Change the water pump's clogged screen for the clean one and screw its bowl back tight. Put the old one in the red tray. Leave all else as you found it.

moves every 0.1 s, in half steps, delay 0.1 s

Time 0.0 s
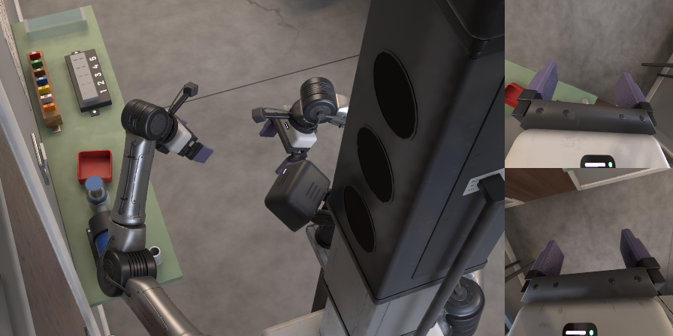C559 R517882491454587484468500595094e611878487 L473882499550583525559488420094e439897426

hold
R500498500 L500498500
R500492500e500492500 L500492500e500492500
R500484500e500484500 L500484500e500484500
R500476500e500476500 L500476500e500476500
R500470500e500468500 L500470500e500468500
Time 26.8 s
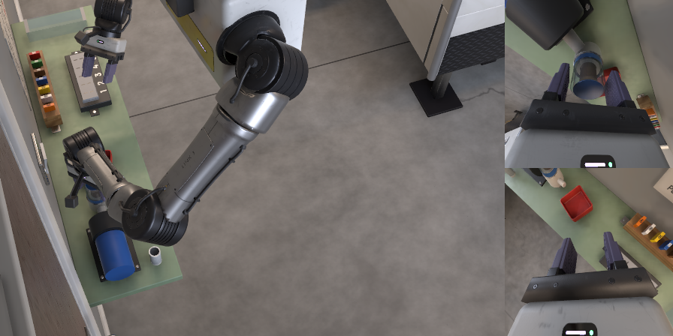C559 R409908562476571434406500535046e443833659 L411929495499600500412500547058e457852434

L500500500502500499483
hold
hold
hold
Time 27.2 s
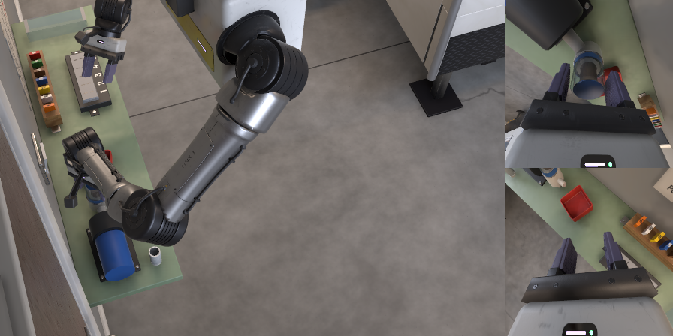C559 R409908562476571434406500535046e443833659 L411929495500600501413500549057e457852434

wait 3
L498500501498500501490
hold
L498500501500500500500
hold
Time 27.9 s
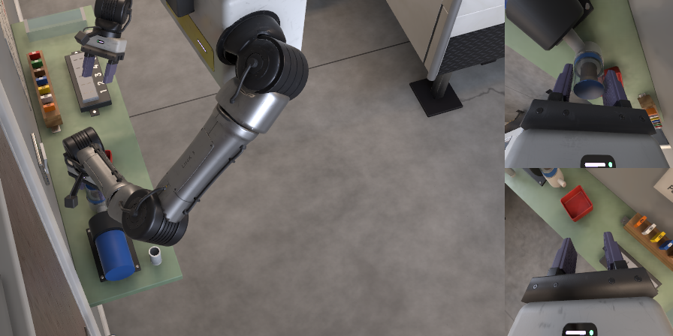C559 R409908562476571434406500535046e443833659 L412929495500600500413500549049e457852434

hold
hold
L500500503500456500500
L500500503500412500500
L501498502500396500500
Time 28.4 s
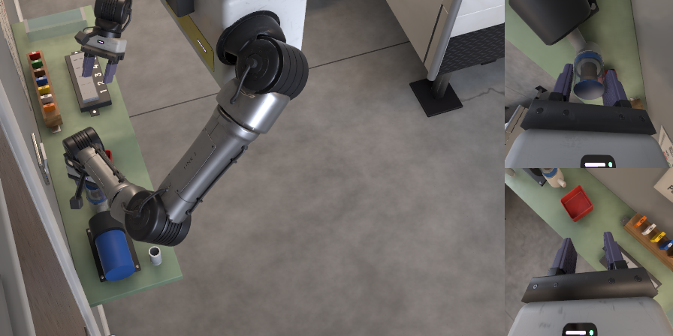C559 R409908562476571434406500535046e443833659 L412929495500600500404500528048e458853435

L501498502500394500500
L503498503500394500500
L503498503500394500500e532530520
L503498503500394500500
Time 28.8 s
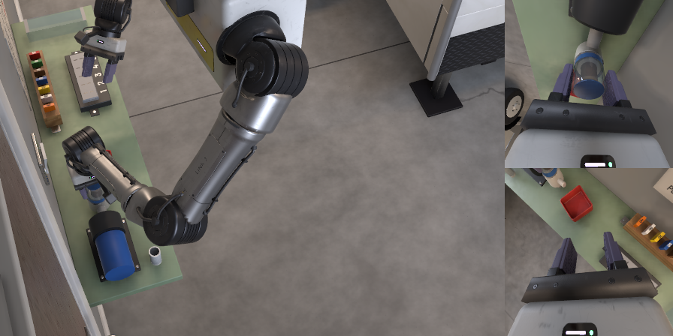C559 R409908562476571434406500535046e443833659 L412929495500600500412500452048e466861438

L503498503502394499500
L503498503502394499500
L503500503500392500500
L503500503500394500500
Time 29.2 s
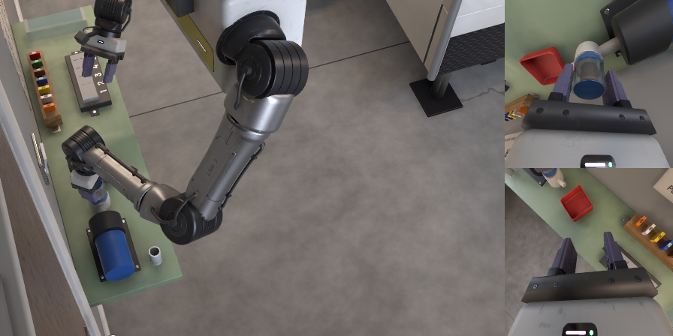C559 R409908562476571434406500535046e443833659 L411929495500600500473500404048e473867444

L503500503501394502500e533526537
L503500503501394502500
L503500503502394499500
L503500503501394502500
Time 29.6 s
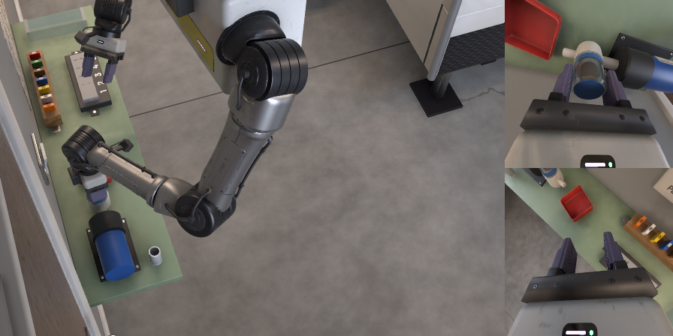C559 R409908562476571434406500535046e443833659 L411928495500600500550500413048e480873452

L503500503501394502500e529520551
L501500504503394500500
L501500504501392502500
L501500504501392502500
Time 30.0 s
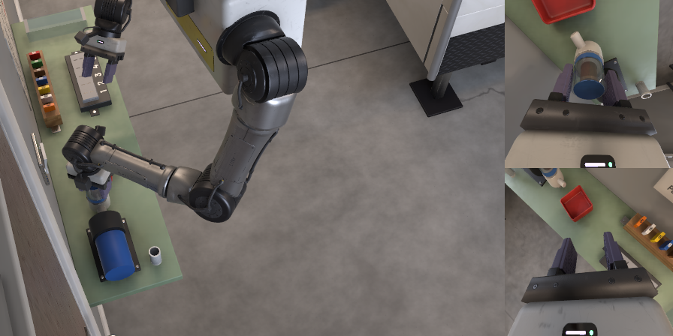C559 R409908562476571434406500535046e443833659 L412928495500600500597500474048e487877464

L501500504501394502500e522508562
L501500504501394502500
L501500504501402502500
L503500503501438502500
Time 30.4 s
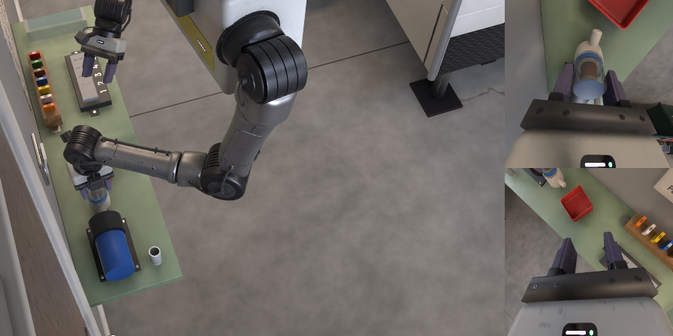C559 R409908562476571434406500535046e443833659 L412928495501600500586500551048e491879478

L503500503501476502510
hold
hold
hold
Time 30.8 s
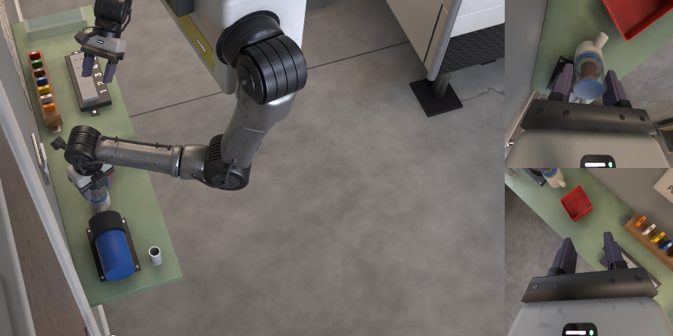C559 R409908562476571434406500535046e443833659 L412928495501600500575500566048e492879483

hold
hold
L500500500500508500500
L498500501500544500500e492502465
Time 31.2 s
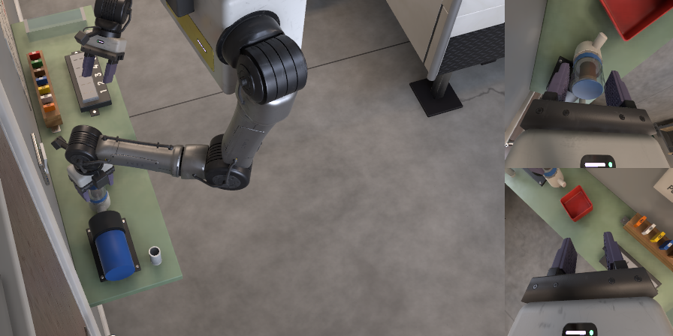C559 R409908562476571434406500535046e443833659 L412928496500600500576500565058e493879484

L497500500500584500500
L499500496500602500500
L502500499500604500500e481492433
L500500500500604500500
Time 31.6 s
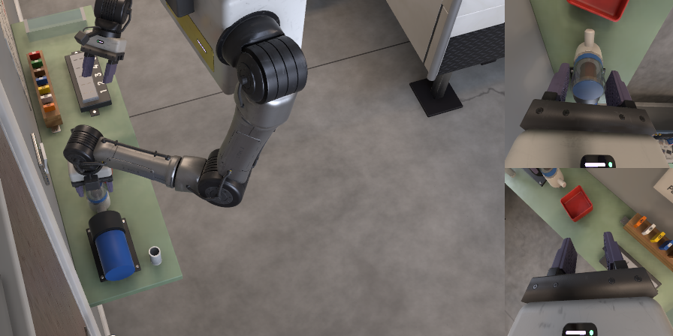C559 R409908562476571434406500535046e443833659 L412928496500600500600500509058e490879474

L499500498500604500500
L500500500500606500500
L500498500500606500500e469480440
L500498500502604499500
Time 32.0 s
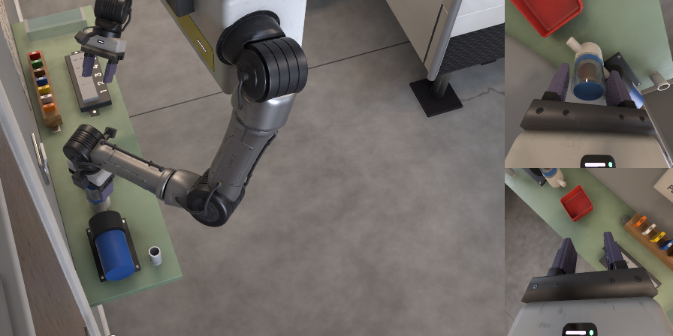C559 R409908562476571434406500535046e443833659 L412928496500600499576500435058e485876460

L499500498502604499500
L500500500500604500500
L500500500500604500500
L500500500500604500500
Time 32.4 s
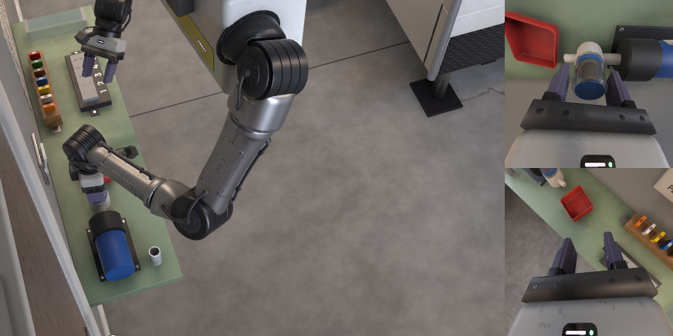C559 R409908562476571434406500535046e443833659 L412928496499600500518500402058e479871449

L500500500500604500500e461468462
L500498500502604499500
L499498498499604498500
L500500500500604500500
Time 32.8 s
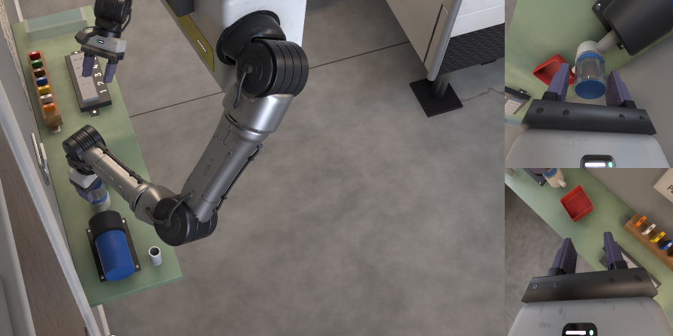C559 R409908562476571434406500535046e443833659 L412928496500600500435500424058e471865441

L498500501502606499500
L500500500500604500500
L500500500500604500500
L501500502500604500500
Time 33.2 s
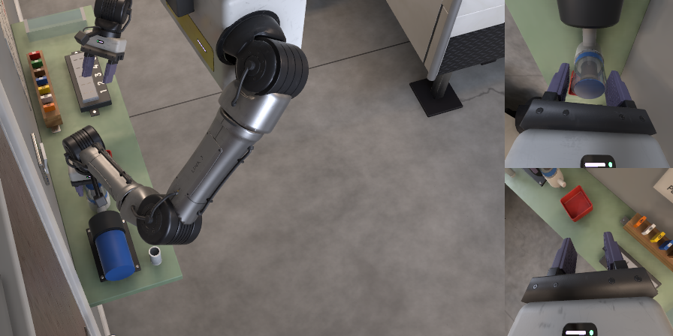C559 R409908562476571434406500535046e443833659 L412928496500600500400500494058e463858437

L498498501500598500500e461464488
L500498500500562500500
hold
hold
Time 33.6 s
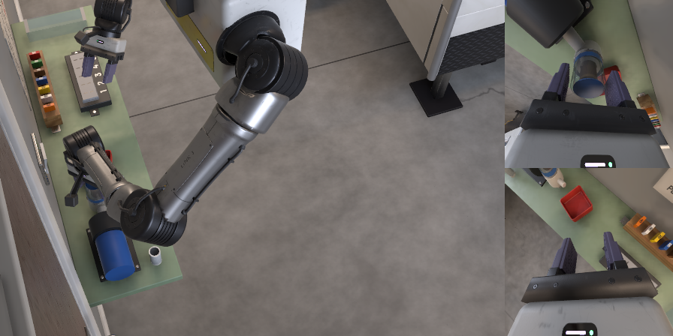C559 R409908562476571434406500535046e443833659 L412928496500600500412500548058e456851434

L500500500500500500482
hold
hold
hold
hold
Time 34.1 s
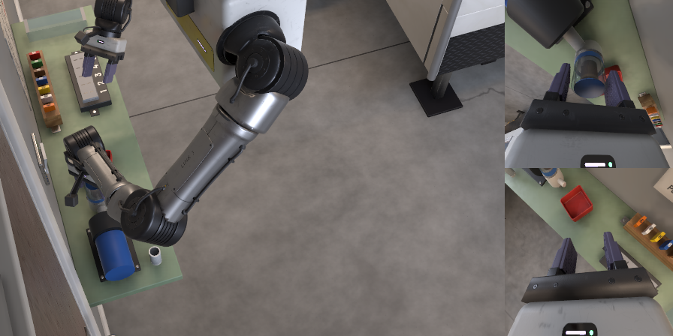C559 R409908562476571434406500535046e443833659 L412928496500600500413500549051e456851434

hold
hold
hold
L500500500500456500500
L500500500500412500500
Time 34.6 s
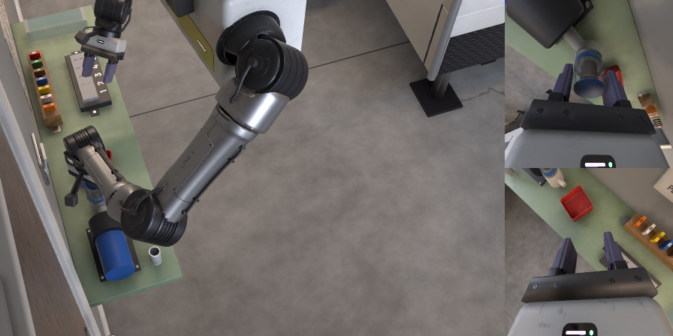C559 R409908562476571434406500535046e443833659 L412928496500600500413500549049e456851434

L500500500500398500500
L502500499502398499500
L502500499502396499500
L502500499500396500500
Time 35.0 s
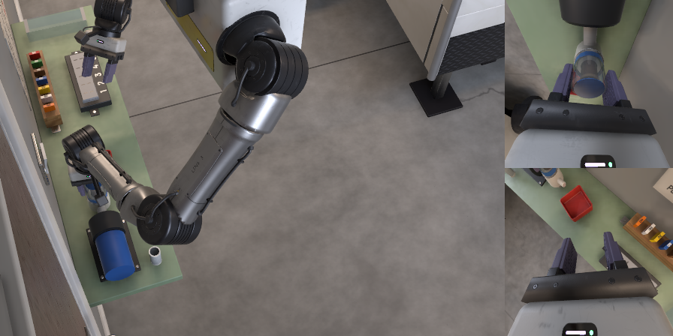C559 R409908562476571434406500535046e443833659 L411928496500600500404500471049e463858437

L503500500500398500500
L504500499502396499500e532528523
L506500501502396499500
L506500501500396500500
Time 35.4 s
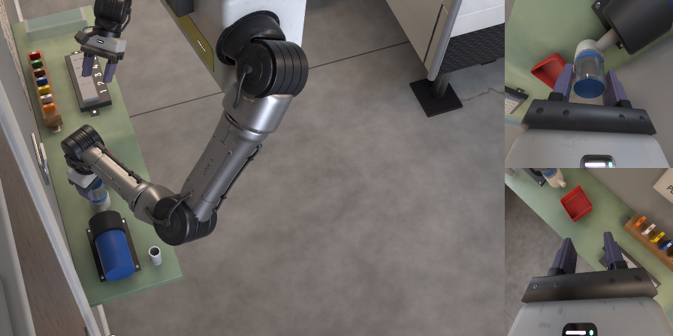C559 R409907562476571434406500535046e443833659 L411928496500600500452500412049e471865442

L506500501500398500500
L505500503502398499500
L505500503500398500500
L505498503501396502500e533524540
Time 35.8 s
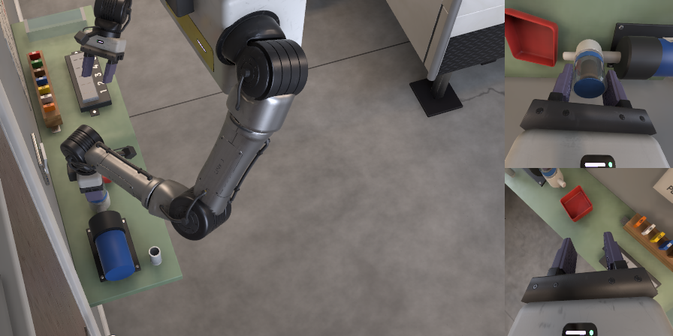C559 R409908562476571434406500535046e443833659 L411928495500600500527500404049e478871449

L507498505501396502500
L505498506503398500500
L505496506503398500500
L504496507503396500500e527516558
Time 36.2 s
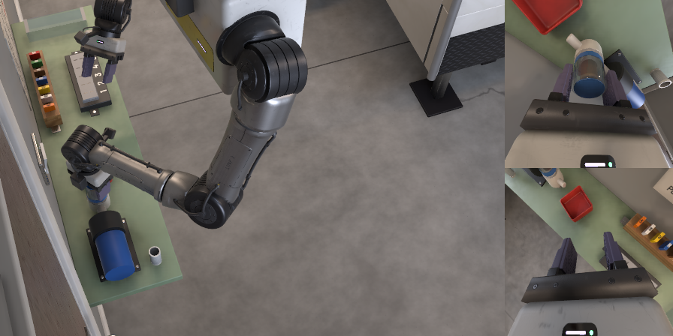C559 R409908562476571434406500535046e443833659 L411928495500600499587500451049e485876459

L504496507501396502500e524512558
L502494509501398502500
L501494507501398502500
L501494507501404502500
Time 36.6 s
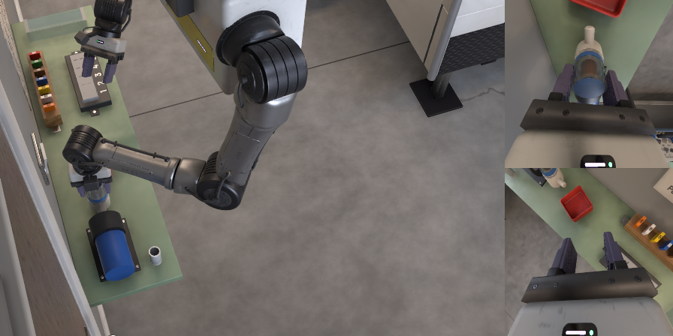C559 R409908562476571434406500535046e443833659 L412928495501600499597500526049e490879472

L501494507501440502500
hold
hold
hold
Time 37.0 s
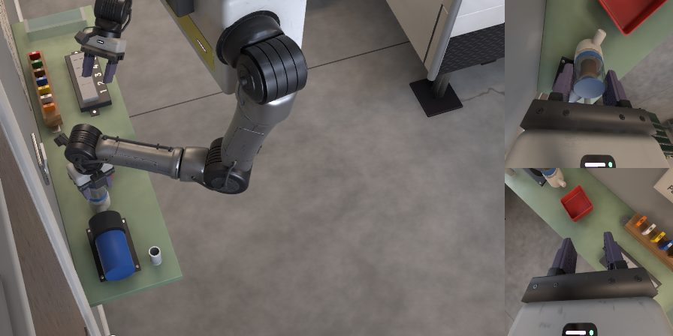C559 R409908562476571434406500535046e443833659 L412927495500600499581500559049e492879481

L498474504e498500494
L498448504e496500495
L498436501500500500500e494498499
L500436503501500502500e494498502
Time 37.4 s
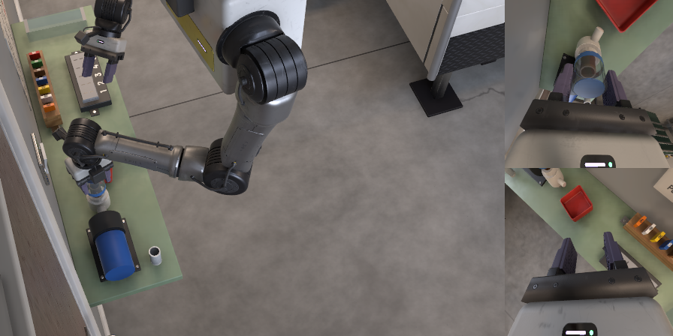C559 R409908562476571434406500535046e443833659 L412920496500600500581500559049e492879481

L501428507502500506500e499500506
L500422513505500512500e506502508
L502418522509500521500e515502511
L502418527513500528500e523502512
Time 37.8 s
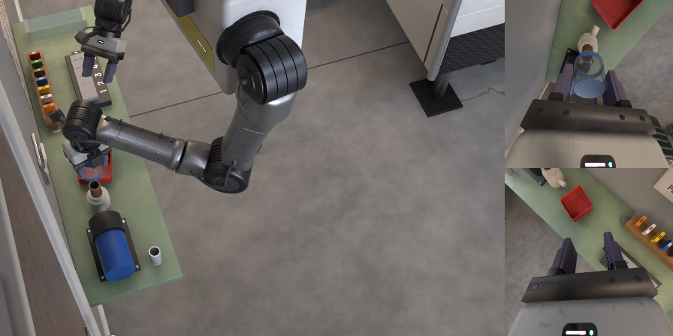C559 R409908562476571434406500535046e443833659 L412904497493600503581504559049e492879482

L504416530513500531500e526502515
R501500494 L504416530513500531500e521502516
R501502473500494500500e494522487 L504414530513500531500e518502519
R501504445500486500500e487542472 L504414530514500533500e515500519
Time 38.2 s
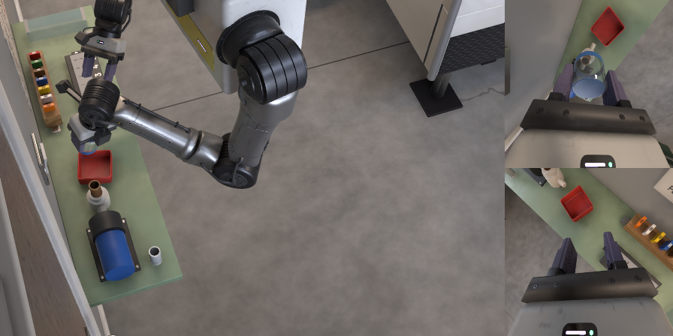C559 R409908561476571433406500534046e443833658 L413885504470595512578517560049e497880485

R502504421501480502500e486562457 L503414529514500533500e511500520
R503506407503476500500e480572444 L503414529514500533500e507498521
R505506400502474499500 L504412530514500533500e504498520
R504506401500474500500 L504414530513500531500e501496520
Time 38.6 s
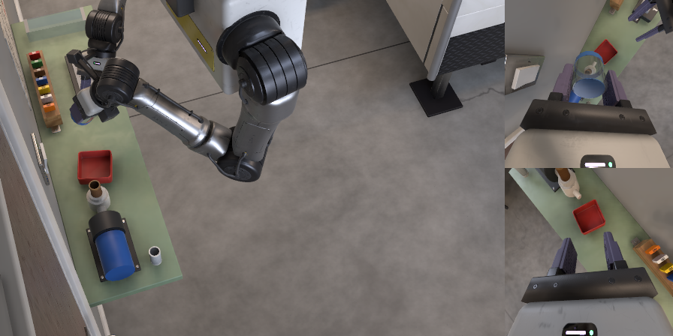C559 R410909546485571432402500522046e440846650 L414868510451585520573528562049e500880489

R504508404500476500500 L503426526512502527500e500496518
R505510402502478499500 L504440520509500521500e493498501
R504514401502482499500 L502464512506500513500e491500489
R504518404500488500500
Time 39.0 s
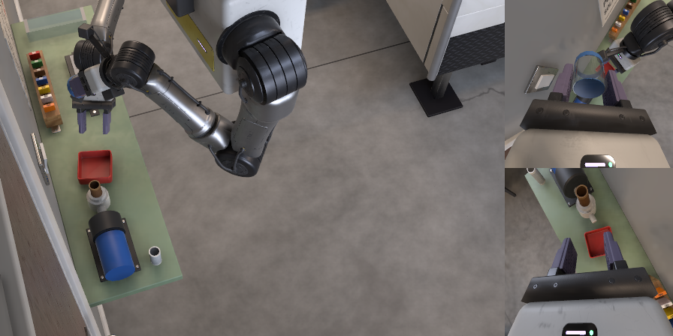C559 R411911521499572430400500502046e431859633 L415851515434570527566537565049e499879492

R505524408500492500500
R504526414500494500500
R503522428
R502516449
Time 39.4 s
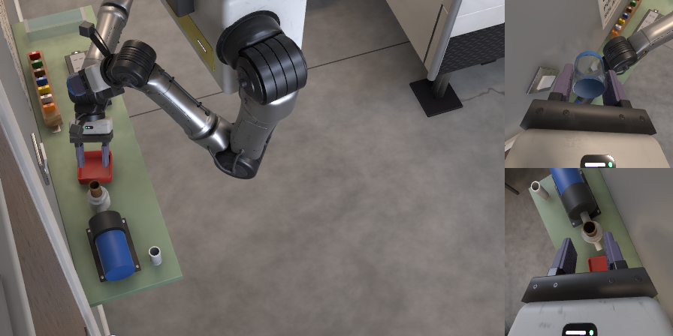C559 R411916504503572430400500496046e428870614 L415850516433569528566538565049e499879491

R501510476
hold
hold
hold
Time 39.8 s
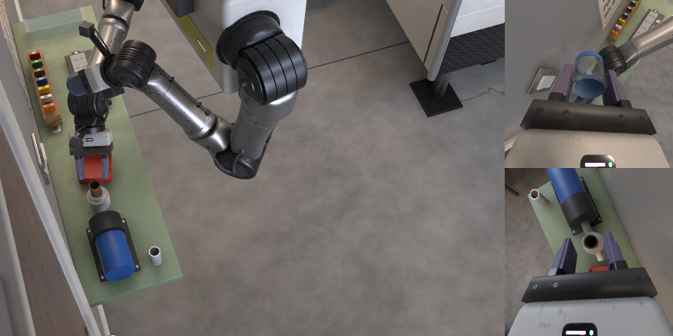C559 R412918497503572430400500496046e429873607 L415850516434569528566537565049e499879491

hold
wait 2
R500522484
R500544472
R501550470
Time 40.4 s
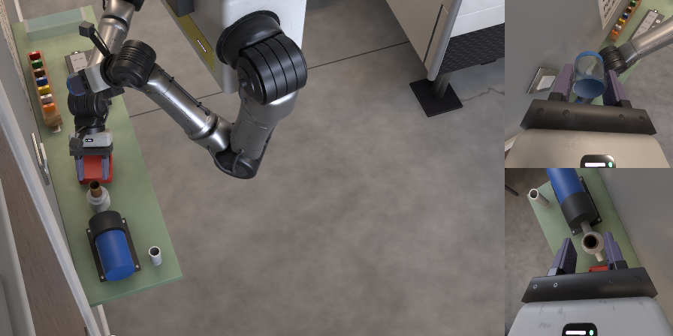C559 R412919496503572430400500496046e429873606 L415851516434569528566537565049e499879491

R500544482
R499526493
R499508498
hold
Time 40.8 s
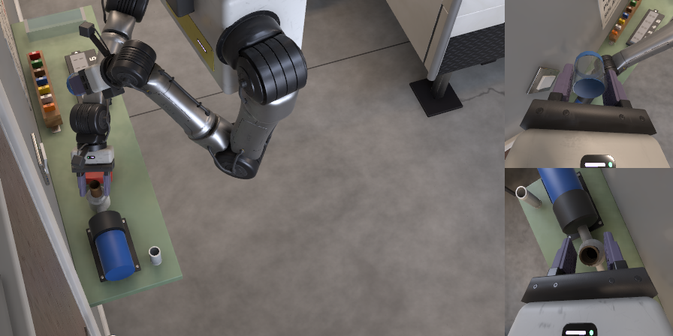C559 R412929491503572430400500496046e429875600 L415851516434569528566537565049e499879491

R500500500500500500476
hold
hold
hold
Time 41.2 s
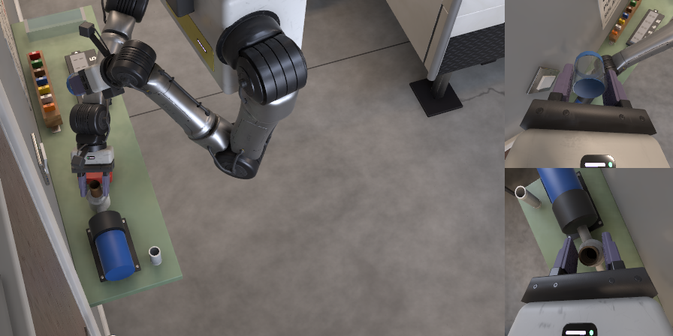C559 R412929491503572430400500496037e429875600 L415851516434569528566537565049e499879491

hold
hold
hold
R500500500500500500494
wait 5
R500478500
R499456506
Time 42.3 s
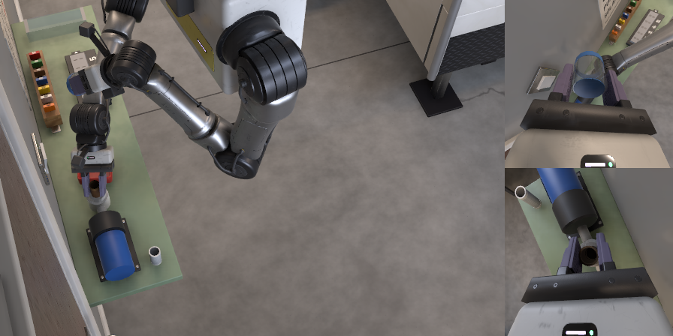C559 R412929491503572430400500496026e429875600 L415851516434569528566537565049e499879491

R494456531500506500500
R487468557500516500500
R485490582500522500500
R481510593500524500500
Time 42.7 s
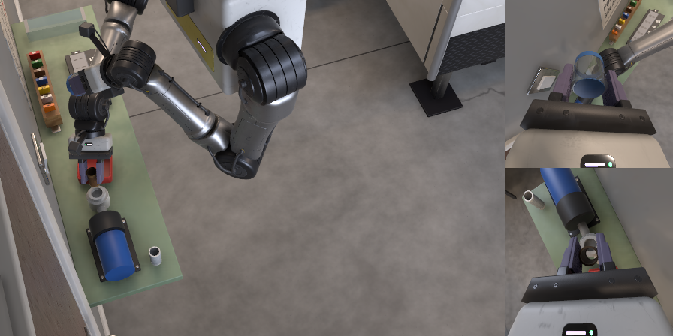C559 R410920497499572430400500501026e432873607 L415850516434569528566537565049e499879491

R482532588500522500500
R485550572500518500500
R490556542500512500500
R496550517
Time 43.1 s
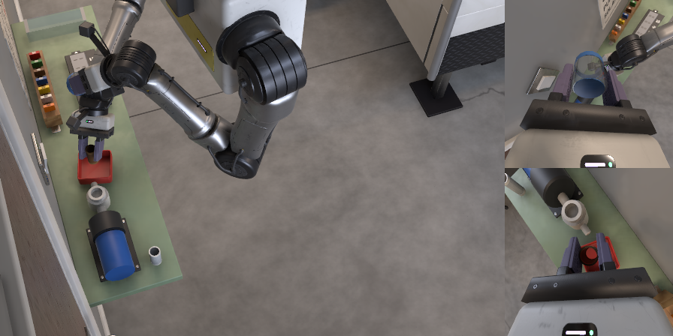C559 R407925514489572431401500516026e439869621 L415850516434569528566537565049e499879491

R501530502
hold
hold
hold
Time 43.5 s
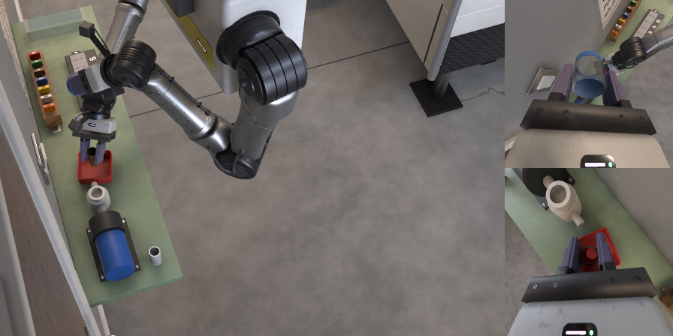C559 R406933518487572432402500519026e440870620 L415851516434569528566537565049e499879491

hold
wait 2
R500518500
R500536500
R499540498
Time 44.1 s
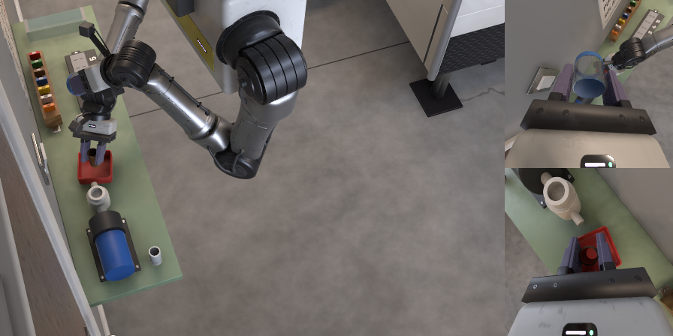C559 R406936518487572432402500519026e440870620 L415851516434569528566537565049e499879491

R500534500
R500526500
R500518500500500500514
R500508500
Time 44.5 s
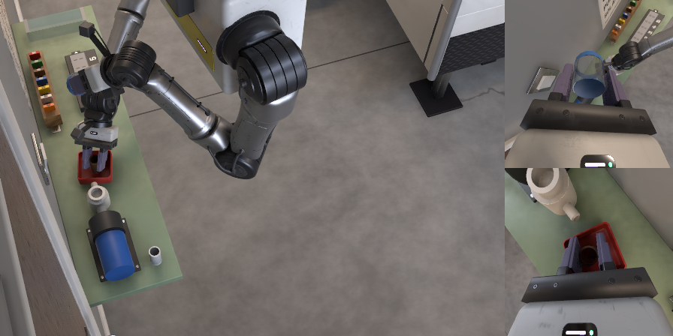C559 R406943518487572432402500519026e439871617 L415851516434569528566537565049e499879491

hold
hold
hold
hold
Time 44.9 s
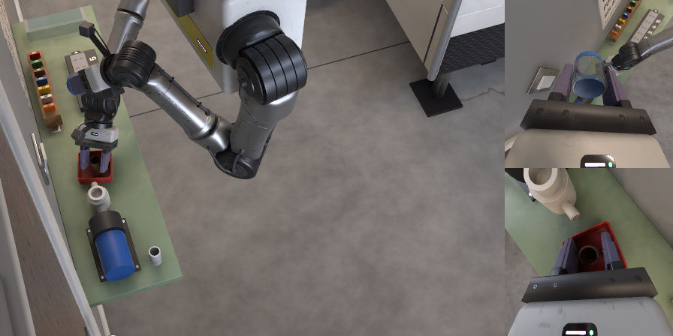C559 R406943518487572432402500519040e438871616 L415851516434569528566537565049e499879491

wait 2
R501470507e502492519
R503436513e508484535
R502412519e511478545
R509404514500500500506e510476544
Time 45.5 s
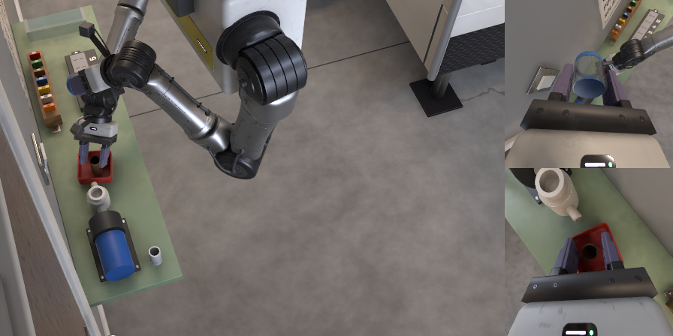C559 R406937519487572432402500519040e439870620 L415850516434569528566537565049e499879491

R532428492500492500500
R559466464500484500500
R578500441498480501500
R585520430498478501500
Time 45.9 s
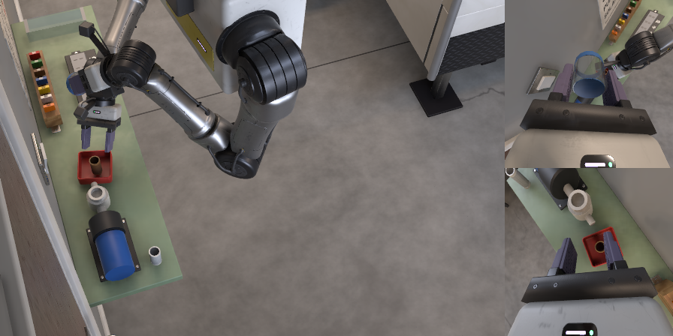C559 R413922518491572431401500514046e442867625 L415851516434569528566537565049e499879491

R580526424499480498500
R572526417499480498500
R563522409500482500500
R554520406500486500500e507530414
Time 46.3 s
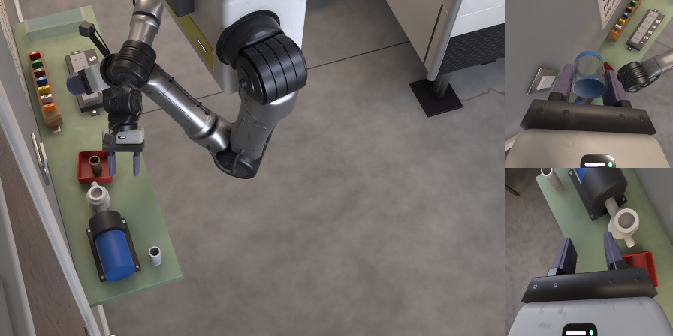C559 R430927501501571430400500498046e446874611 L415851516434569528566537565049e499879491

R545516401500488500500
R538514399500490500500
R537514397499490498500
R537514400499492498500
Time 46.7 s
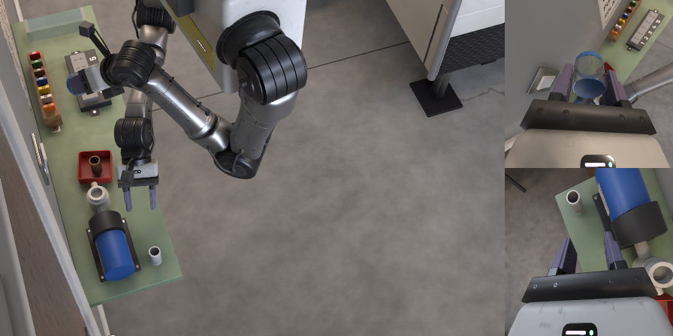C559 R441931480508571430401500489046e448880591 L415850516433569528566538565049e499879491

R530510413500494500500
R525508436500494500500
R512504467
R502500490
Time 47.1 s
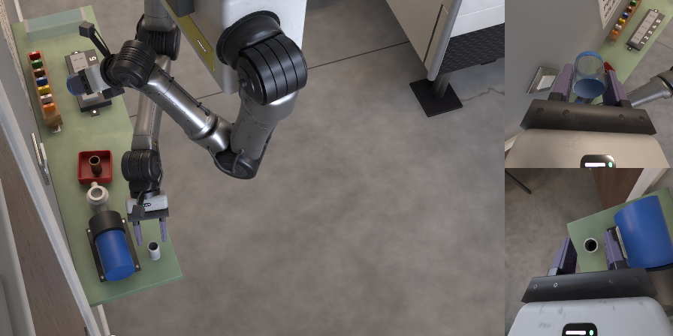C559 R448933461512571430401500483046e449881572 L415851515434569528566537565049e499879491

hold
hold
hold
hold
